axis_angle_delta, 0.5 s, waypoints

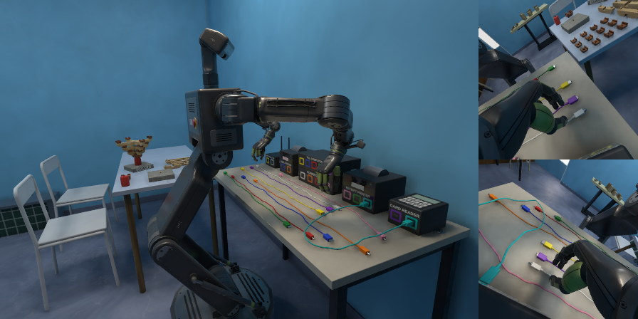R 405 -294 69, 5 -13 -99, -100 -2 -5, 21, tips 15 29 124, 23 65 126, 6 65 125, -10 40 66, -21 39 59. L 397 346 69, 4 15 -99, 100 1 4, 21, tips 15 -29 125, 24 -65 125, 6 -65 125, -10 -40 66, -21 -39 59. Base. Camera -278 -1049 444, 35 91 -24, 93 -37 -5

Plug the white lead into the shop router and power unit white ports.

right position: -0.4 -3.1 -4.0; rotation: -0.18 0.35 -0.92 2.2; gripper: 2.1; thumb: 0.0 0.0 0.0; index: 0.0 0.0 0.0; middle: 0.0 0.0 0.0; ring: 0.0 0.0 0.0; little: 0.0 0.0 0.0
left position: 0.6 2.1 -4.3; rotation: -0.09 -0.75 0.66 3.2; gripper: 2.1; thumb: 0.0 0.0 0.0; index: 0.0 0.0 0.0; middle: 0.0 -0.1 -0.1; ring: 0.0 0.0 0.0; little: 0.0 0.0 0.0
base: 0.0 0.0 0.0
